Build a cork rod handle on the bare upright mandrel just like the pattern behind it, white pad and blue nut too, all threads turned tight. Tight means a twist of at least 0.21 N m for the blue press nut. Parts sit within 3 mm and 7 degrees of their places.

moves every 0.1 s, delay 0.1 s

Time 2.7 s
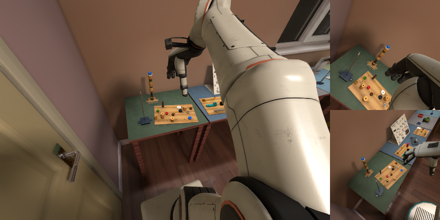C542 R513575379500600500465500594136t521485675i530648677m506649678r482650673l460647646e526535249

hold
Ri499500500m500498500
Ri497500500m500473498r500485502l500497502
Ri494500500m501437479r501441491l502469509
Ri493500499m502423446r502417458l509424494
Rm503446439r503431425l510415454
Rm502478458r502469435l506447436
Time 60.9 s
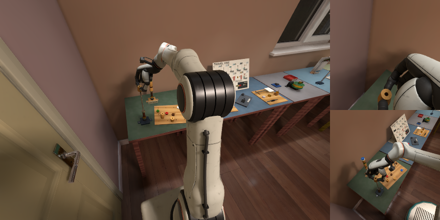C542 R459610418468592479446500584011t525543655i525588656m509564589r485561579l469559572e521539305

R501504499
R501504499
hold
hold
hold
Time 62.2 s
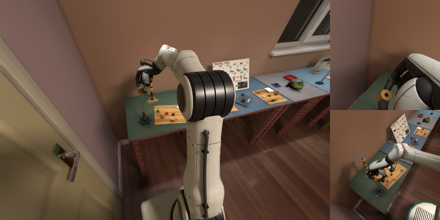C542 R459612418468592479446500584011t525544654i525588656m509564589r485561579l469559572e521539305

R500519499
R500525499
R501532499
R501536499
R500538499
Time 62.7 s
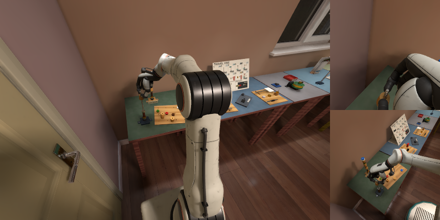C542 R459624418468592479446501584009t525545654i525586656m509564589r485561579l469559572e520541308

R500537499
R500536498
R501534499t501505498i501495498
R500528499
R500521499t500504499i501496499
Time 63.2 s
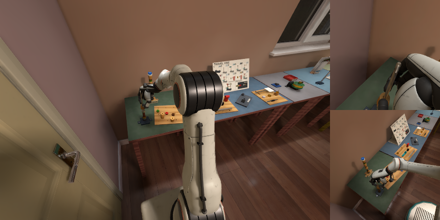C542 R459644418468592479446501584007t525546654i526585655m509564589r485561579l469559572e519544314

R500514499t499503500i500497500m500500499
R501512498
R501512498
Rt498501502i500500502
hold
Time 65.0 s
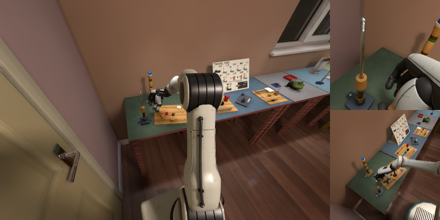C542 R477656426468592480448501586019t524538654i524595656m509561600r486558587l469557578e524549322

R545521506500503500500
R545522506500503499500r500500503
R545523507500503499500m500500501r500500503l500500501
R542523507500503499500r500500503
R536522506
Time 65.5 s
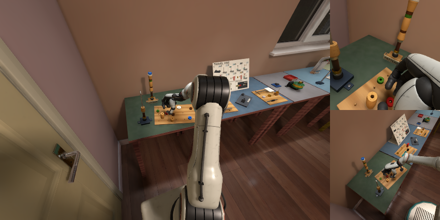C542 R502668430466592481453501588018t524539655i524595656m509562605r486557591l470555584e534554329

R528521504500502499500
R518519502
R508514500
R502507500
hold
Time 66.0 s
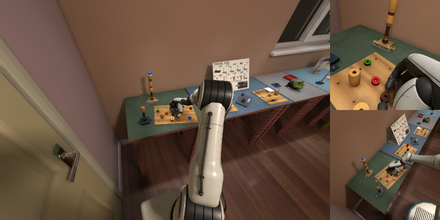C542 R515679433466592482455501589018t524539655i524595656m509562605r486557593l469555584e540561334

R500499499
hold
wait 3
R499499499
hold
hold
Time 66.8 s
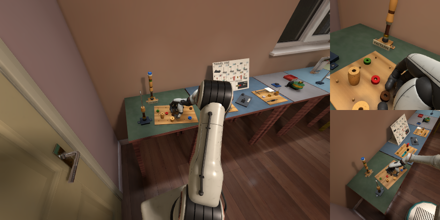C542 R515680433467593482456501590018t524539655i524595656m509562605r486557593l469555584e540561334

hold
R499499502
R497500505501500501500t500503499i500497499m500500498r500500499l501500499
R497502504t501500500i500499500m499500500r500500501l501500500
R499504501501500500500t500502499i500498499m500500499r500500499l501500499
R500503500t500500501i500499501m500500501r500500501l500500501
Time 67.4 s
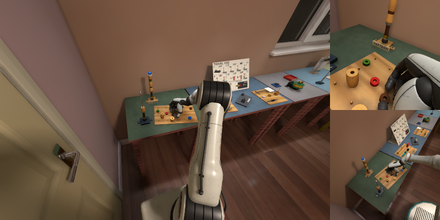C542 R514680435466592483455500590016t524540654i524593656m509561604r486557593l470555584e539562335

Rt500501500i500499500r500499500
Rt500503499i500496499m500500497r500500497l500501498
Rt500500499i500499500m500500501r500500501l501500500
Rt500501500i500498500r500500501
Rt500503501i500496501
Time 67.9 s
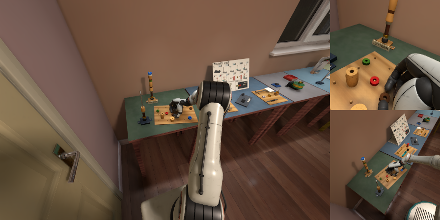C542 R514681435466593483455500590013t524542654i525591656m509561604r486557593l470556584e539563336

Rm500501501l500500501
Rt500504500i500495500
Rt500503500i501495500
Rt500503500i501495500
Rt500500499i500499499l500500499
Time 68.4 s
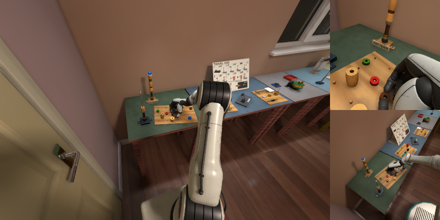C542 R514681435466593483455500590007t524546655i525586657m509562605r486557594l470555585e539563336

Rt500502498i500497498m500500497r500501497l500500497
Rm500499495r500500496l501500496
R499495499t501505498i501495498r500500496l501501496
R499488498t500503499i500497499m500500495r500500496l501501496
R496478498m500500495r500500496l500501497
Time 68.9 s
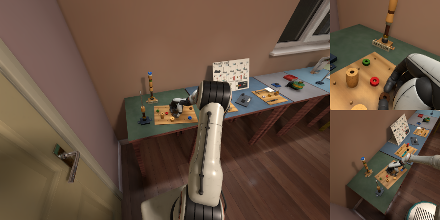C542 R514680435466593483456500590007t525545654i525585657m509561601r486557589l470556580e539562336

R492471497r500501496l500501497
R485463495500499500500m500501497
R479459493500498500500t501504499i501496499m500501497r499502498l500501498
R475457492500498500500t501505498i501495498m500501497r499501497l500501498
R473457492499498500500m500501497l500501497
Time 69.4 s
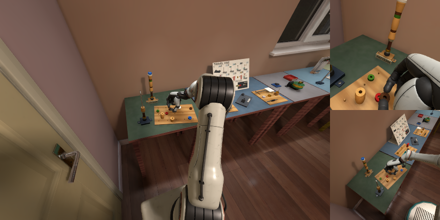C542 R506662432466593483454499589007t525545655i525585657m509562594r486559584l469558576e536554328

R474458492499498500500t500506498i501494497m500501497r500501497l500501497
R473457492500497500500t500507498m500501497r500501497
R473457492500497501500r500502498
R473458492499497501500m500501498r500502498
R474458492
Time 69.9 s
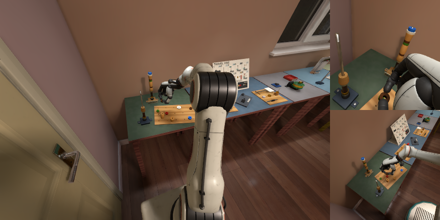C542 R492639428467593482451500587008t525545655i525585657m509564590r486560580l469559573e530546317

R474458492500498500500
R473457491500497500500
R472459491
R468462490500498501500
R464468489
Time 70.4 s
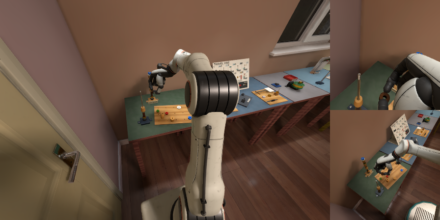C542 R476616424468593480448500585008t525545655i525585657m509564589r486561580l469559573e525541309

R464479489
R467489490
R476496492500499501500
R484500494
R493501497
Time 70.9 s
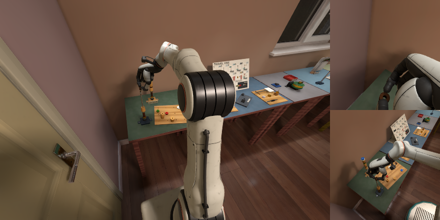C542 R460609419468593480446500584008t525545655i525585657m509564589r486561580l469559573e521540305

Rt500505498i501496498
R501499499t500503498i500497498m500499502r499500501l501500501
Rm500499503r500499502l501499502
Ri500497499m500499504r500499503l501499503
Rm500499503r500499503
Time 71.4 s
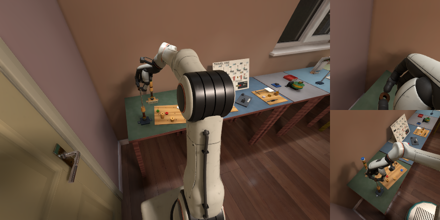C542 R459609418468592480446500584008t525545655i525585657m509563591r486560581l469558574e521539305

R501500499
R502500499
hold
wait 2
R500500499
R500502498
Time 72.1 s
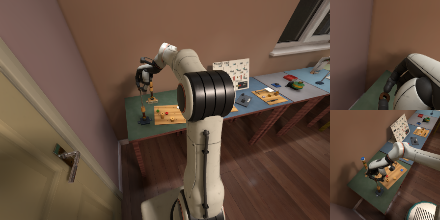C542 R459610418468592480446500584007t525545655i525585657m509562594r486560584l469558576e521539305

R500504498
R500505499
R501505500
R501505499
R501503499
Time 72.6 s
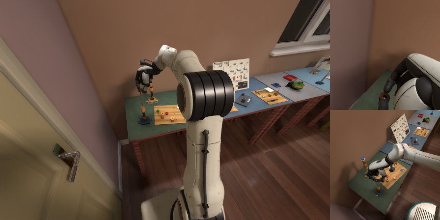C542 R459612418468592479446500584007t525545655i525585657m509562594r486560584l469558576e521540306

hold
hold
hold
R500504499
R500511499
R500520499
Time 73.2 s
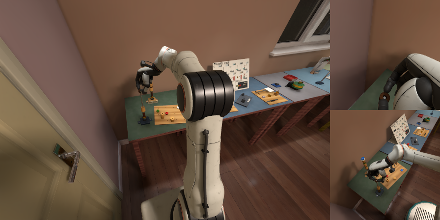C542 R459614418468592480446500584007t525545655i525585657m509562594r486560584l469558576e520540306

R501526499
R501532498
R501537499
R501538499i501496498m500500501
R500535499t500504499m500501500r500500499
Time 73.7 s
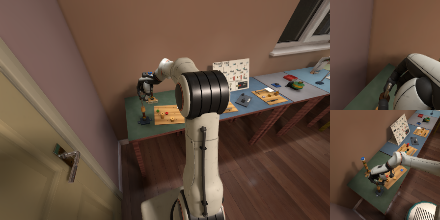C542 R459630418468592479446500584007t525545654i525585657m509562594r486560584l469558576e520541309

R500527499i501495497m500501498r500501498l500500498
R501521499t500505498i501494497m500501497r500501497l500501498
R501514498t501506498m500500497r500501497l500501498
R501509498t500505498i500496498m500500498
R500503499t500504499m500500499r499500500l501500500
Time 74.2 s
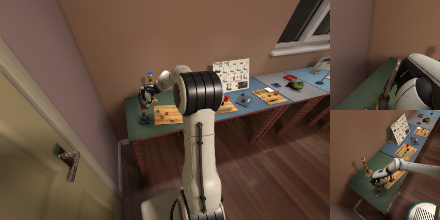C542 R459644418468592479446500584008t524545655i525585657m509564591r486561581l469559574e519544313

Ri501495498m500500501
R500499499i501496499m500500501
Rt501503499i501497499m500500502r500499501l501499501
Rt500502499i500498499
R500500499t500501500i500499500m500499500r500501500l500500501
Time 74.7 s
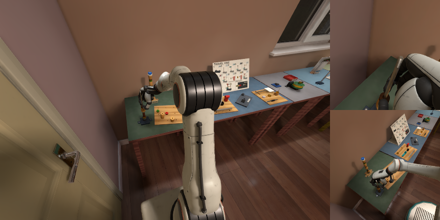C542 R459646418468592480446500584008t524545655i525585657m509563592r485560581l469559574e519544314

R500501499t500499500i500501500m500500499r500501499l500501499
R501501499t500498500l500501499
R503500500t500497500i500502499
R507498503t500496500i499504500m500500501r500499501l501499501
R512498506t500493500i499509500m500499507r500498506l500499502
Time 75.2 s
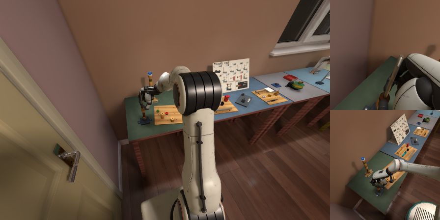C542 R459646418468592480446500584010t524543655i525586657m509563591r486560581l469559574e519544314

R521501509500501500500t500496500m500500508r500499506l501496505
R529506510500502500500m500500509r500499504l502496505
R536514509500503500500m500499507r500500503l501499507
R541521507500504499500r500500503
R540527503500504499500m500499503r500500503l500501504
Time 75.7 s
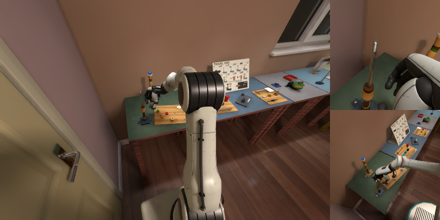C542 R472649423467592480448500586019t524538655i524595657m509562602r486558588l470554580e523546317

R537529500500504500500r500500503
R532528499500503500500r500500503
R527524498500502499500r500499502l501500501
R519516499r500499502
R513510499
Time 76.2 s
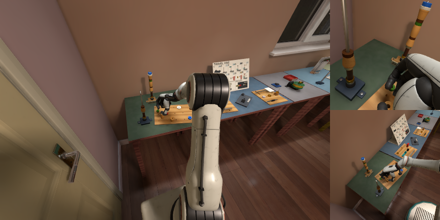C542 R490664424466592482454500589019t524538655i524595657m509561605r486558593l469555584e529549322

R507505499
hold
hold
hold
hold
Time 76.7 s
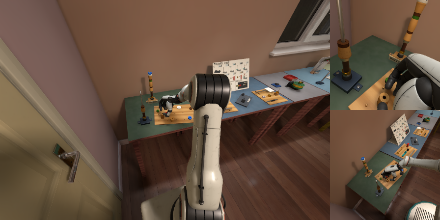C542 R494667424467593482454500589019t524538655i524595657m509561605r486557594l470555585e530550324

hold
R499498499
hold
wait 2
R499503502
R498507504
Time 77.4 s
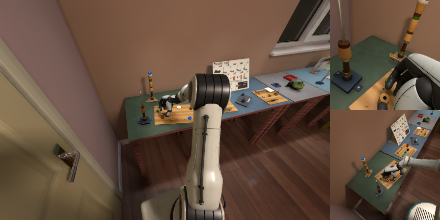C542 R493667424467593482454501589019t524538655i524595657m509561605r486557594l470555585e530550324

R498513505
R499516504500501501500
R500517501
R500516499
R500512499
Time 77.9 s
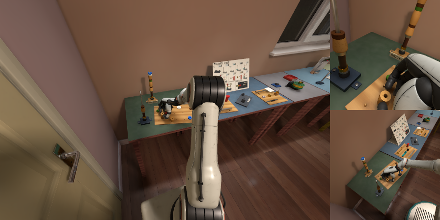C542 R493675426466592482454501589019t524538655i524595657m509561605r486557594l470555585e530554328

R500508499
hold
hold
hold
Rt500505500i500495500
hold
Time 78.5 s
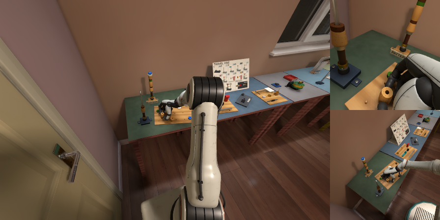C542 R493678426466592482455500589019t524538655i524595657m509561605r486557594l470555585e530555330

Ri500495500
Ri501494500
Rt500498499i500498499
Rt501500498i501497498m500500498r500500498l500500498
Rt501504497i501496497m500499495r500500496l501500496
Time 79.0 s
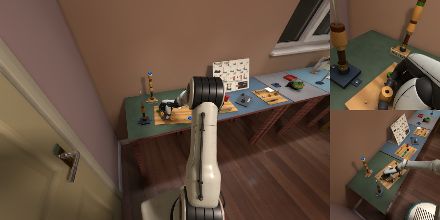C542 R493678426466592482455500589012t524542655i525589657m509561605r486557594l470555585e530555330

Rt501505498r500500496
R500497499t500506499i500495499m500500495r500500496l501501496
R500491499m500500495r500500496l501501496
R499483499r500501496
R497474499t501506499i501494498m500500496r500501496l500501497
